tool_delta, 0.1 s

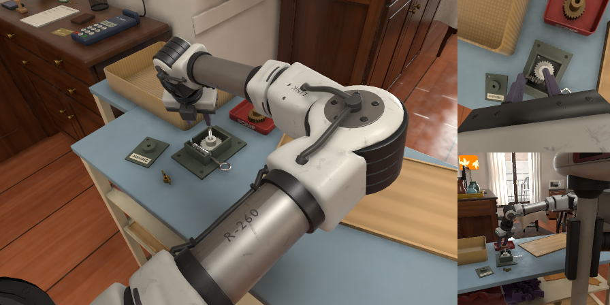R -97 470 605, 5 92 40, 99 1 -15, 38. Base. Camera 576, -3 70 72, 100 5 0

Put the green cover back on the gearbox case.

R497452495502500497500 B500500500
